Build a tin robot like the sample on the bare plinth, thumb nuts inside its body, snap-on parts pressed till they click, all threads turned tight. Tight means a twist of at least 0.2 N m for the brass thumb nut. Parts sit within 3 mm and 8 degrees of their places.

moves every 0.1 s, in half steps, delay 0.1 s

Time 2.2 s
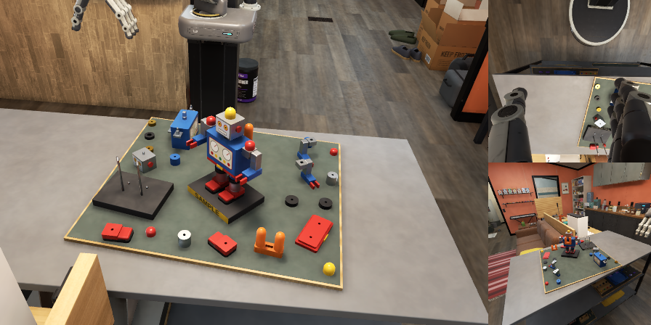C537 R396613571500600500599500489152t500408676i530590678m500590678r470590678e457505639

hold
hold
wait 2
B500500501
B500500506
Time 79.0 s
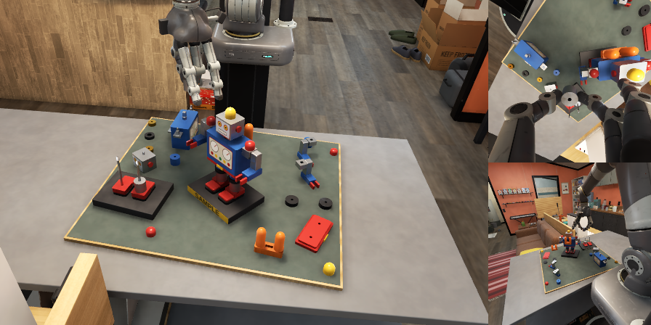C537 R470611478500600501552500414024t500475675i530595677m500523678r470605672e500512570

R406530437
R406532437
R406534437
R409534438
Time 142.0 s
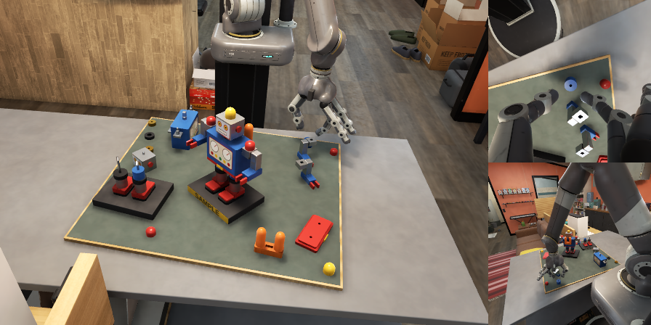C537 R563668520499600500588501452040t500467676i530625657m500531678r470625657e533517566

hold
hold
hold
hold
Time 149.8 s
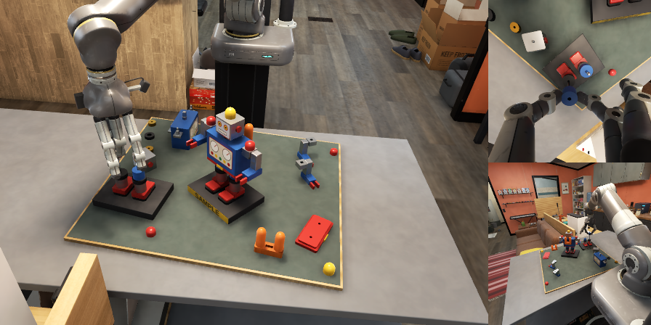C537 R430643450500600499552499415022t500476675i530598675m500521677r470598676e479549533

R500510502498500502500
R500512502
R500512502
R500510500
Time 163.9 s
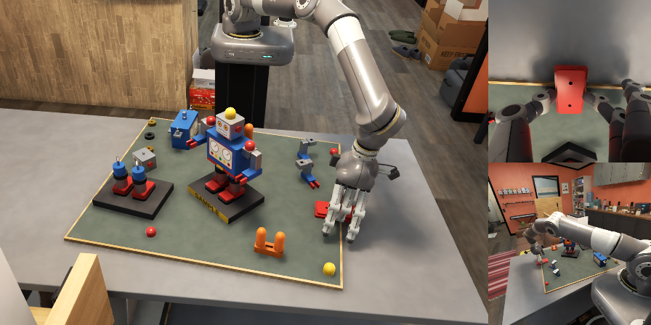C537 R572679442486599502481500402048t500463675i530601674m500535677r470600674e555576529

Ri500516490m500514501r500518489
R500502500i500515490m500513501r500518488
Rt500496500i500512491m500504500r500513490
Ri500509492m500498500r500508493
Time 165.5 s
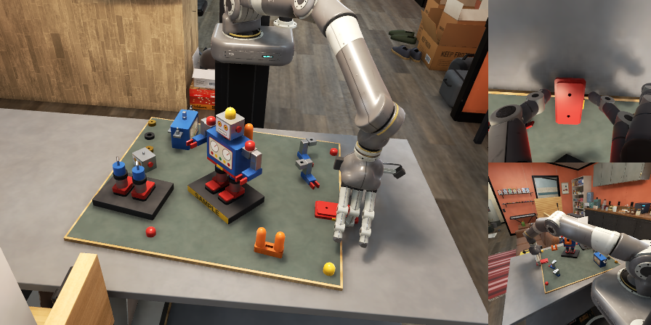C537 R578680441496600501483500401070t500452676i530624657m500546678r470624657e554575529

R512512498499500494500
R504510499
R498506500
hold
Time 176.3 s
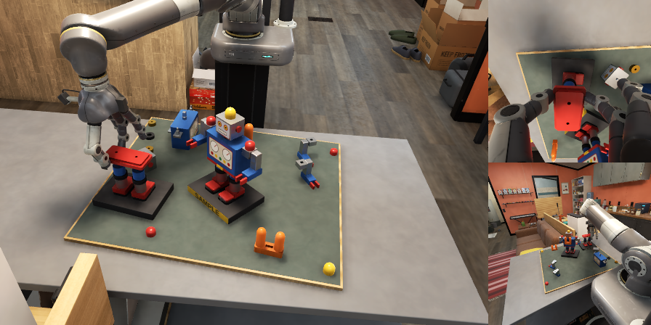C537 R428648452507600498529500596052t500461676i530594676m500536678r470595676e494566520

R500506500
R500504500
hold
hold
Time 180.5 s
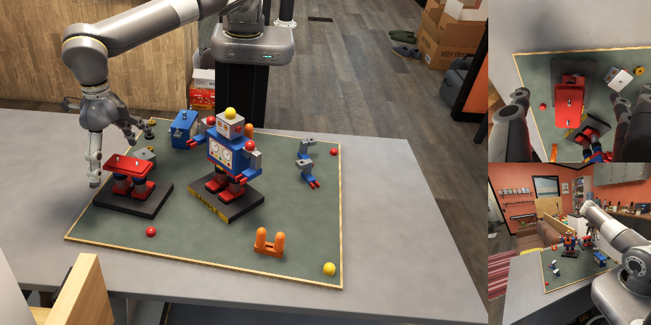C537 R428653452507600498529500596152t500411678i530625657m500589679r470624657e494568520

R503494504500498502500t500507499m500492499
R504486510500496502500t500512500m500489500
R508476523500490500500t500511500m500489500
R514466546500484500500t500510499m500489499
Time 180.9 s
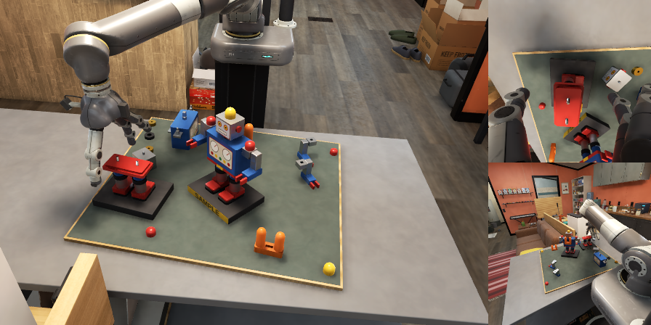C537 R428651453507600498527500596144t500415676i530625657m500582679r470624657e496567520

R519462568500474502500t500508499m500490499
R526468585501464504500t500507499m500490499
R526488595503452504500t500506500m500488500
R520514598503442504500t500507500m500487500e535440537
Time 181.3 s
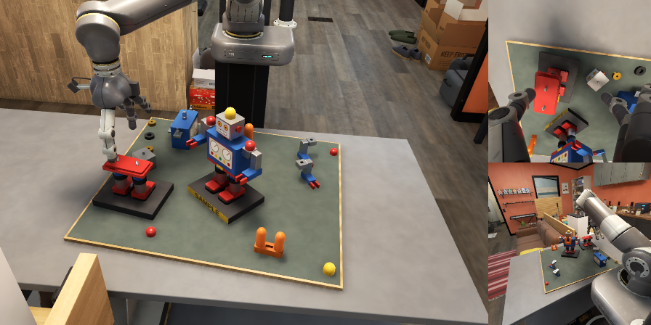C537 R432644466505600498508501600121t500425676i530625657m500569678r470624657e505552526

R514540595503434504500t500508500m500487500e522452533
R509560592503428504500t500509500m500488500e505460530
R507572588501426504500t500509500m500487498e492466526
R504578584499428504500t500509500m500488493
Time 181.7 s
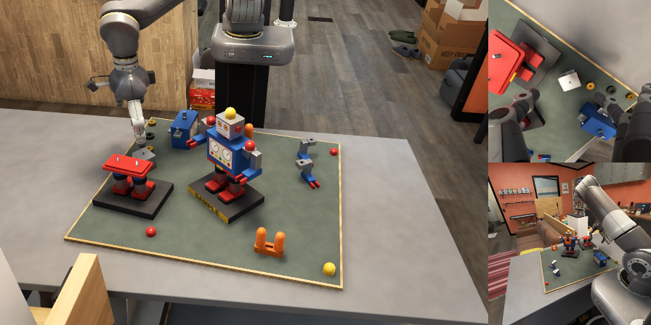C537 R436652487503600500459501591098t500433676i530625657m500554678r470624657e509540534

R504576572499440504500t500509500m500488488
R505572554498456502500t500510500m500487485
R503558532500474502500t500510500m500489489
R501542516500488502500t500510499m500496494
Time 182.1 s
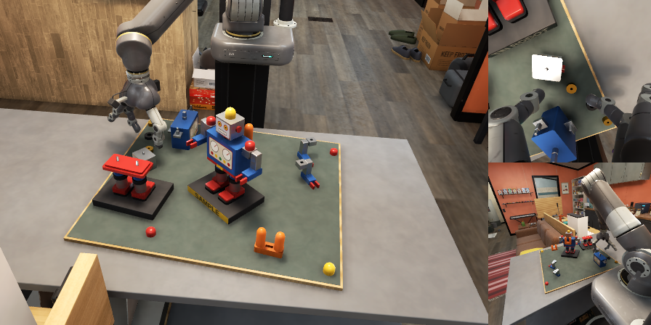C537 R437669503500600499422501563071t500443676i530625657m500537666r470624657e504536537

R501524506t500512491m500498498
R500510502t500512487m500497500
Rt500512484m500497500
Rt500511489
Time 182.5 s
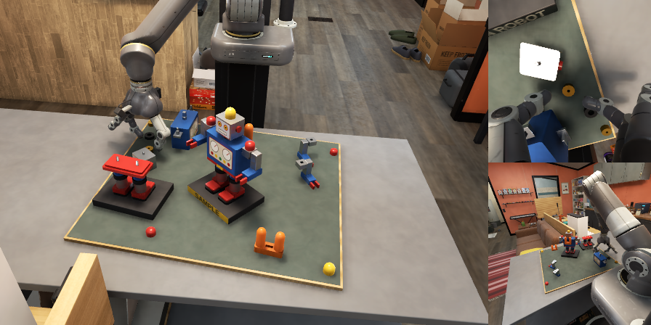C537 R437675505500600499419500559051t500457669i530625657m500531660r470624657e502538536

Rt500507497m500497499
Rt500505502i500497502m500486494r500496504
Rt500497501i500500499m500500499r500501500
Rt500498498i500501499m500503501
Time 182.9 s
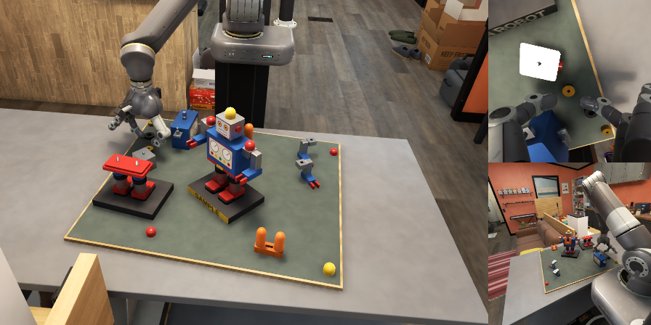C537 R437675505500600499419500559035t500468660i530624658m500526659r470624657e502538536

Rt500501497
hold
hold
R500506500
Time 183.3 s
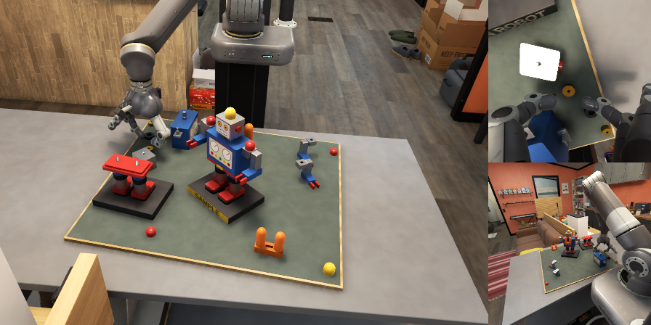C537 R437675505500600499419500559038t500467658i530625657m500528660r470625657e502538536

R500514500t500501500
R500524500502500500500
R502532498
R502534498
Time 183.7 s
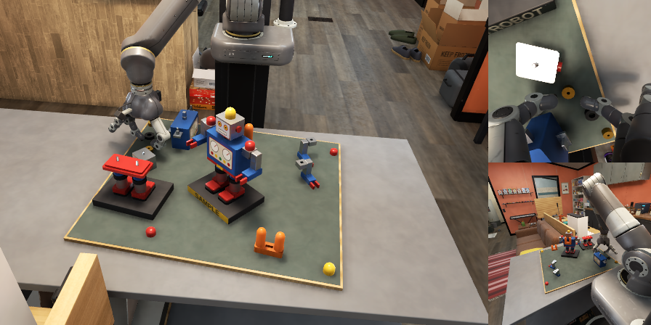C537 R437678505500600500419500559037t500469657i530625657m500528660r470625657e501540534

R500530500
R500520502500500500500
R500510500
hold
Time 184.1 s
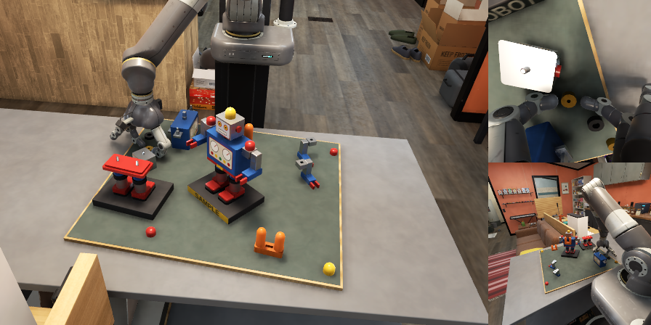C537 R437685505500600501419500559036t500469658i530625657m500528660r470625657e500544531

R500502500
Rm500501501
hold
Rt500504501m500497501
Rt500505501m500496501
Rt500505500m500495500
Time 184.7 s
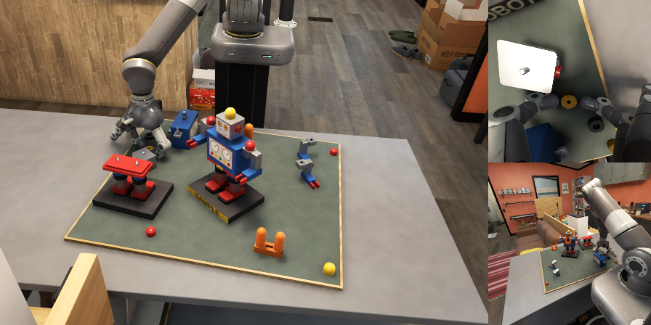C537 R437685505500600500419500559035t500470658i530625657m500528660r470625657e499544531

Rt500504500m500495500
Rt500503500m500495500
Rt500503500m500495500
Rt500503500m500495500
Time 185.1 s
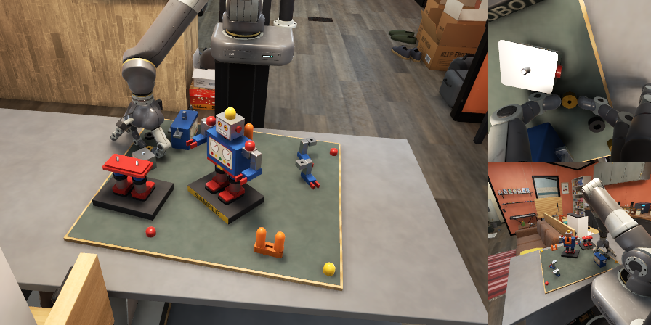C537 R437685504500600500419500559026t500473658i530625657m500523660r470625657e499544531

Rt500504500m500495500
Rt500499500m500499500
Rt500501498i500498502m500497498r500498502
Rt500503498i500493506m500494497r500494505
Rr500493506
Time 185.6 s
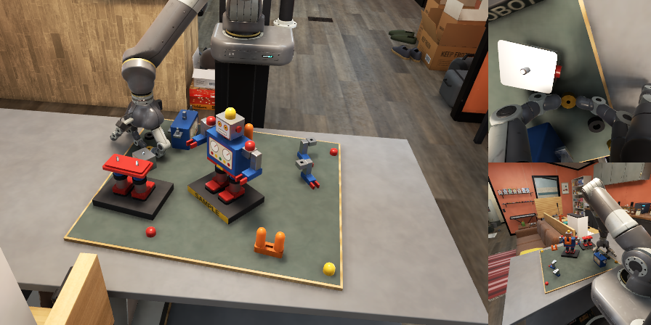C537 R437685504500600500419500559023t500474658i530624658m500520660r470624657e499544531

Rt500505499i500492506m500494498r500492506
Ri500492506m500494498r500492506
Ri500492506r500492506
Ri500492505r500492505
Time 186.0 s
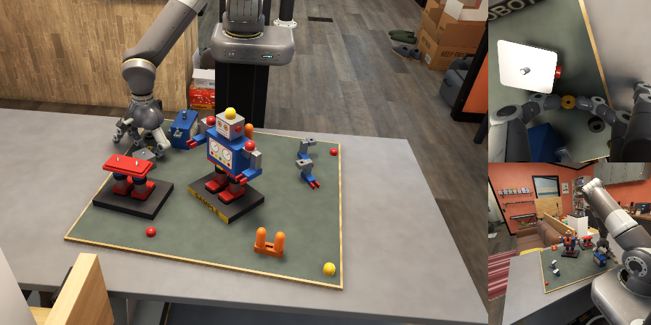C537 R437685504500600500419500559021t500474657i530614666m500519660r470614665e499544531

Ri500492505r500492505
Ri500492505m500493498r500492505
Ri500492505r500492505
R500500500i500493504r500492505
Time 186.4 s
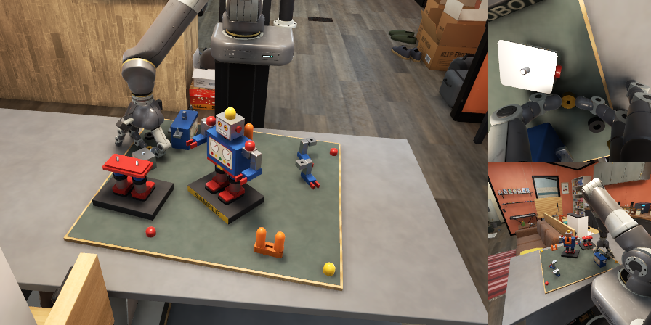C537 R437685504500600500419500559021t500475658i530605672m500519660r470605671e499544531

R500490500
R499474496
R497452484500504498500t500505498i500498501r500498500
R493434469500510500500
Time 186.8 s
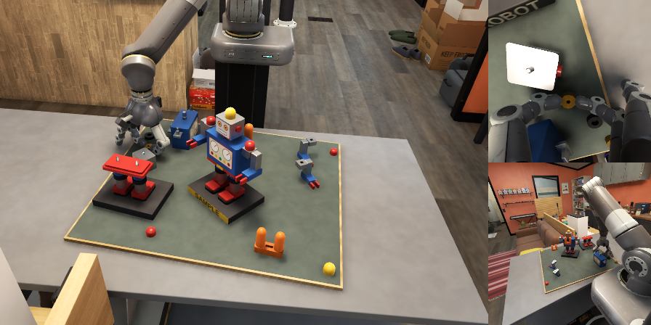C537 R437681504500600500420500559021t500475658i530599675m500519660r470599675e500543532

R487424447500516500500i500498501m500493496r500499500
R486422429500518500500r500496501
R484424416502522500500
R483428410502524500500
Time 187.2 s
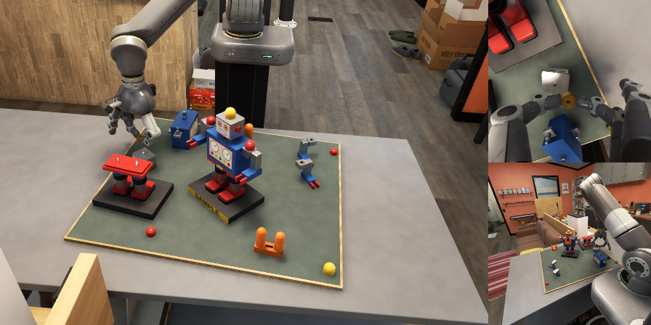C537 R434664491500600500428500569021t500475658i530598675m500519660r470596676e504540534

R484434403500526500500
R485442401500528500500
R489452396500530498500
R491464398500528498500
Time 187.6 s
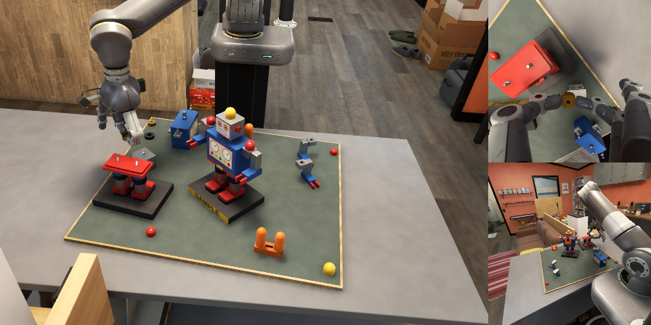C537 R431650470500600501444499583021t500475658i530597676m500519660r470594676e504547529

R496482414498524500500
R497498434498518500500
R499508460498512500500
R499512480
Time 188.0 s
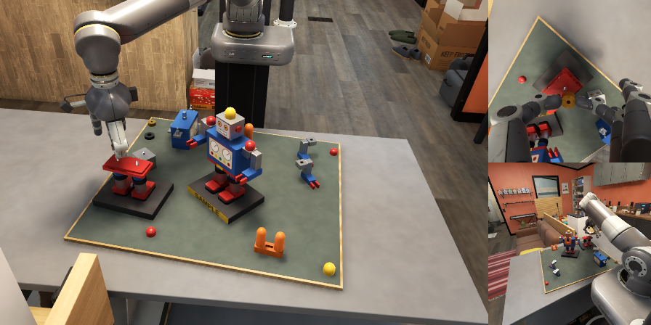C537 R430646453500600502458498591021t500475658i530597676m500519660r470594676e497559523

R499508494498502498500
hold
R500500500498500500500
hold
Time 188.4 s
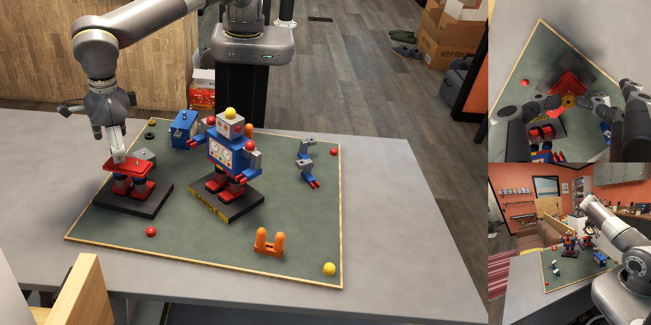C537 R430648451501600501460499592021t500475658i530597676m500519660r470594676e495562522

R500500500
hold
hold
hold
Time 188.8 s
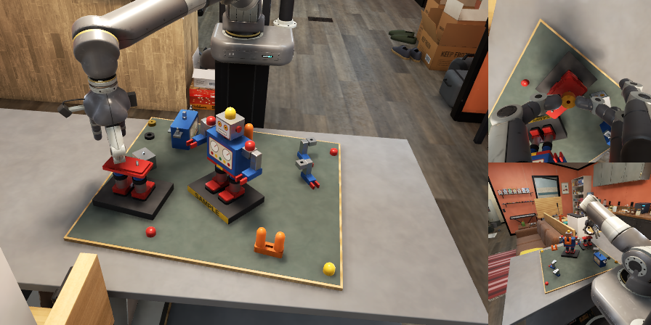C537 R430648451500600500460500592021t500475658i530597676m500519660r470594676e496561522

R500500502
hold
R500500500
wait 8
R502498500
hold
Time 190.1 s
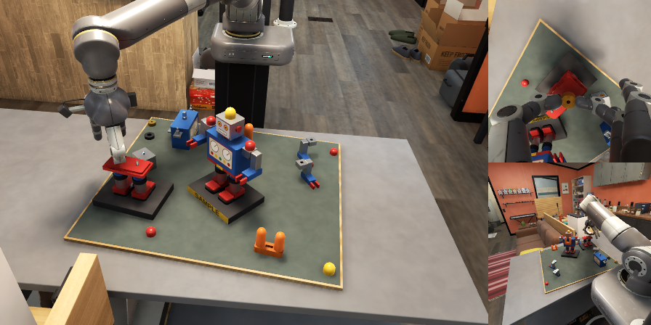C537 R430648451500600500460500592021t500475658i530597676m500519660r470594676e496561522

hold
hold
R498502502
R500506502
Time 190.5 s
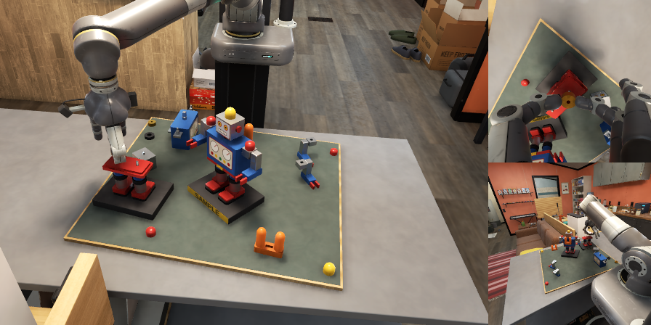C537 R430648451500600500460500592021t500475658i530597676m500519660r470594676e496561522

R500508502500500498500
R500512502
R500514500
R502514500
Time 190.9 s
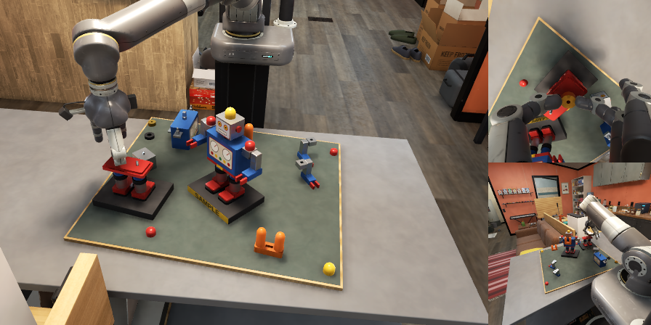C537 R430650452501600500460500592021t500475658i530597676m500519660r470594676e496562522

R502510500
R500510500
R500508500
hold
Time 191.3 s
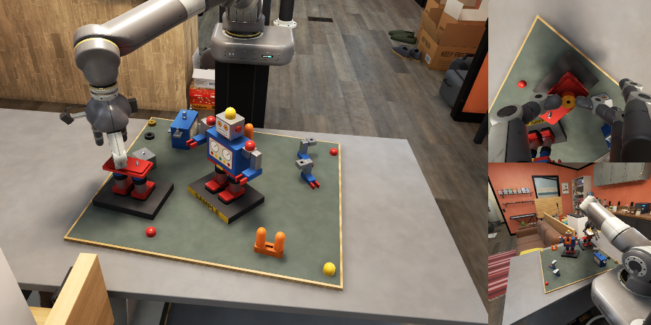C537 R430653451501600500460500592021t500475658i530597676m500519660r470594676e496563521

hold
R502502500t500503499m500494497
Rt500501500m500498499
Rt500499500m500501500
Rt500498500m500502500
Rt500496500m500503500
Rt500495500m500504500
Rt500494500i500513492m500509500r500514493
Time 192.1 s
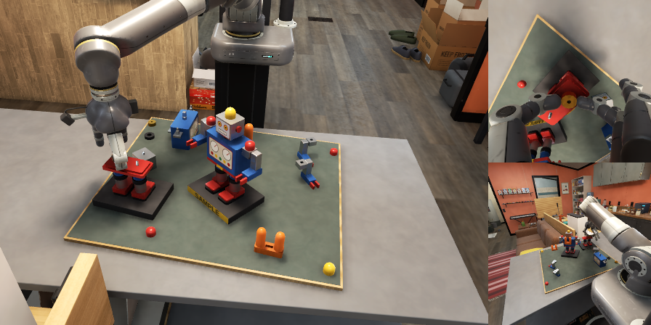C537 R430653451501600500460500592025t500473658i530597676m500522660r470594676e496563521

Rt500496500i500516490m500507500r500517491
Ri500516490r500521488
Ri500515489r500514491
Ri500512491r500512492
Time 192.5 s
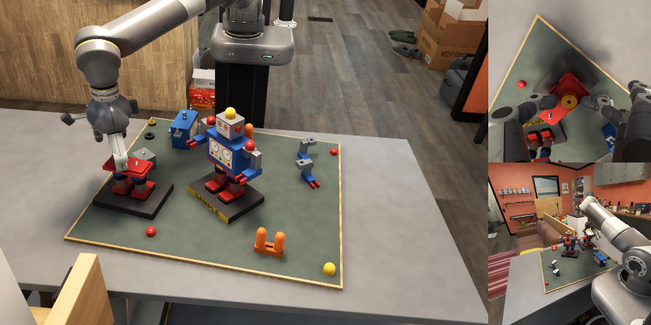C537 R430653451501600500460500591038t500468657i530611667m500529660r470610668e496563521

Ri500509493r500509493
Ri500505496
Rr500503497
hold
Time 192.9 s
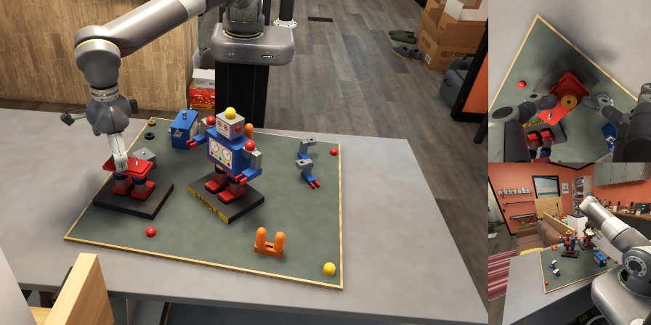C537 R430653451501600500460500592039t500468657i530624658m500530660r470623659e496563521

Rt500501500
R500498502
R501490504
R500482510500498500500
R501478530500494500500
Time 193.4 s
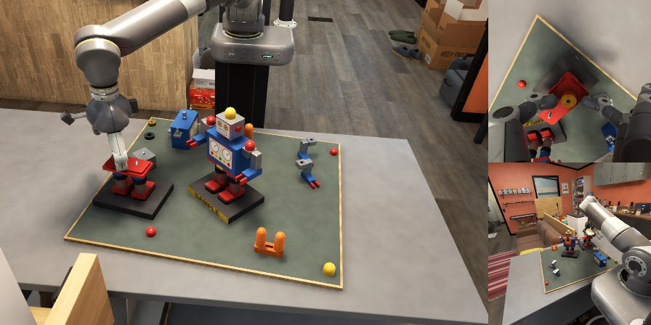C537 R430652452501600500460500591038t500468658i530624657m500530660r470624657e496562522

R503478552500492500500e527458518
R503486581502488500500
R504498607502484500500
R507506612500484500500
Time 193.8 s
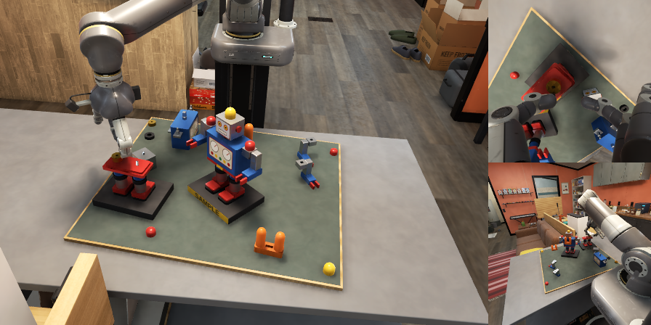C537 R431649463501600500454500589039t500467658i530624657m500530660r470624657e501553526

R507516614500484502500
R505524613502486502500
R502532611502490500500
R500540609502494500500
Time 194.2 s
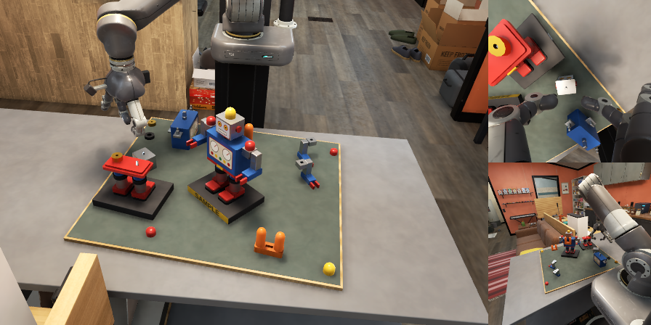C537 R432652488500600499443501582038t500468658i530624657m500530660r470624657e507539535

R500544609502496502500
R502544609502496502500
R502546607502496500500
R500546608e476488512
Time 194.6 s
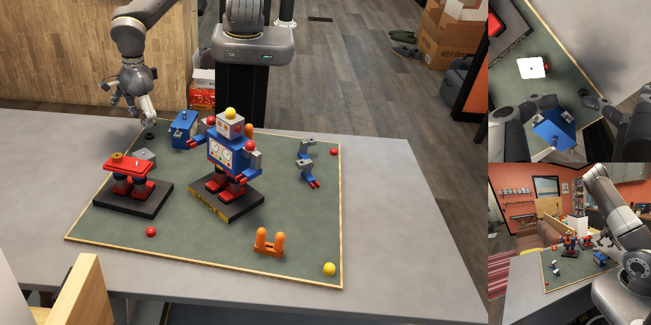C537 R432661512500600500440500580038t500468658i530624657m500530660r470624657e505532541

R499546606502498500500
R500542595
R499534581500498502500
R502524559
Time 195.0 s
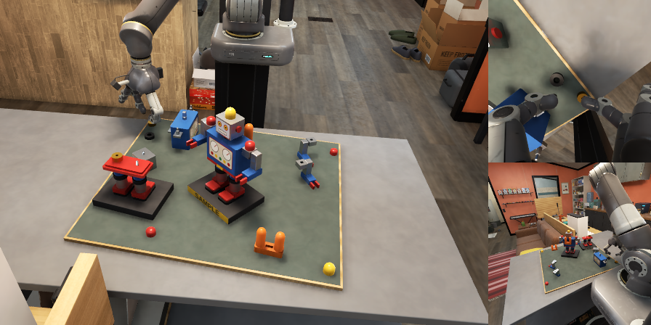C537 R432671535501600500438500579038t500468658i530624657m500530660r470624657e498529544

R502514536
R501506516
R499502504
hold
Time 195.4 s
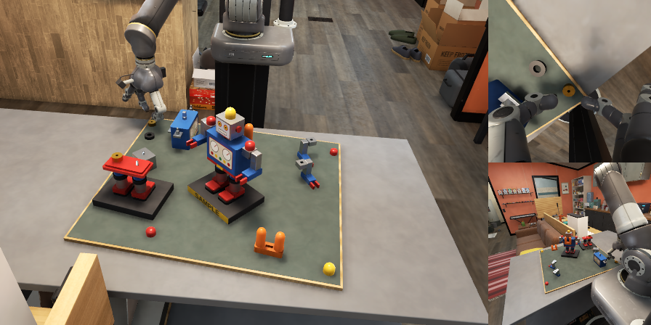C537 R432675544500600500438500578038t500468658i530624657m500530660r470624657e493528547

hold
hold
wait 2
R500506500m500499500
R500514500
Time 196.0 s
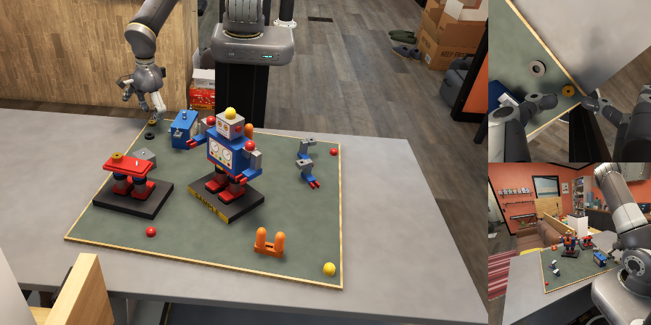C537 R432675544500600500438500578038t500468658i530624657m500530660r470624657e493528546

R500524500500498498500
R502532498
R500534498
R500530500
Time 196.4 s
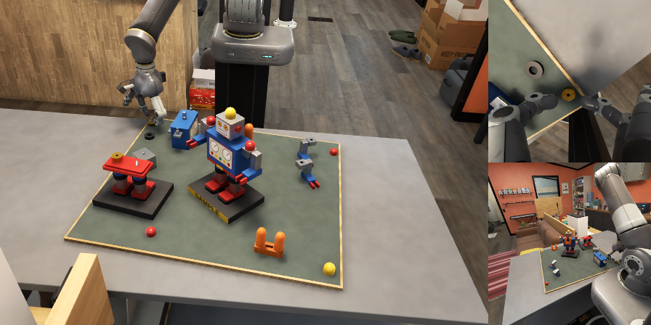C537 R432680544501600500437500578037t500468658i530624657m500529660r470624657e490531544

R500520500
R502510500
hold
hold
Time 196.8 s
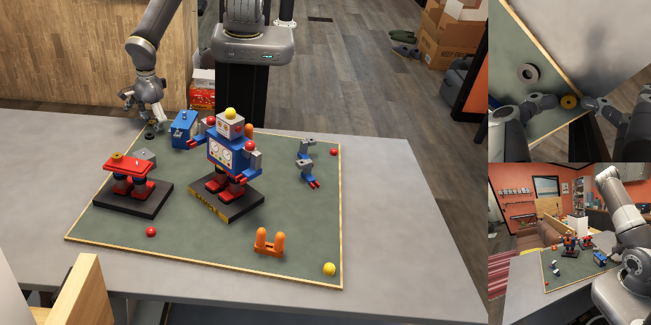C537 R432685543501600500437500578037t500468658i530624657m500529659r470624657e488534542

Rt500505501m500496501
hold
Rt500505500
R500504500t500504500m500495500
Rm500495500
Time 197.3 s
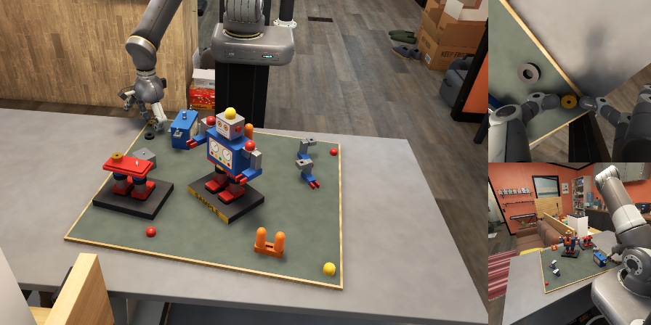C537 R432685543500600500437500578031t500472658i530624657m500526660r470624657e488534542

Rt500503500
Rt500503500m500495500
Rt500503500m500495500
Rt500504500
